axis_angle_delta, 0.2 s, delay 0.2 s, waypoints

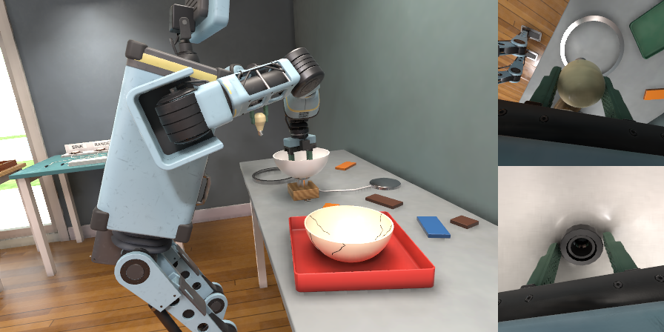R 461 108 107, 0 1 -100, 99 14 0, 61. L 397 396 269, -1 0 -100, 98 22 -1, 55. Base. Camera 26 -936 438, 21 94 -26, 96 -25 -10

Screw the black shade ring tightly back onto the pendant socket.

right position: 0.0 0.0 0.0; rotation: 0.04 -0.03 1.00 7.0; gripper: 6.4
left position: -0.1 0.0 0.1; rotation: 0.74 -0.35 -0.58 0.4; gripper: 5.1
base: 0.1 0.1 0.0
